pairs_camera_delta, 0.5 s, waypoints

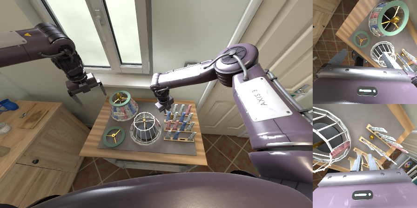R 70 49 721, 20 56 81, 79 -57 20, 20. L -331 -33 545, 0 62 78, 81 -45 36, 110. Base. Camera 806, 0 -62 -78

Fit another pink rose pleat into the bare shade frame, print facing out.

R: position x=+126 y=-36 z=+46 rotation rx=-7.9 ry=-29.1 rz=-25.8 | L: position x=+0 y=+1 z=-1 | base forward=+0 left=+0 turn_left=+0.0
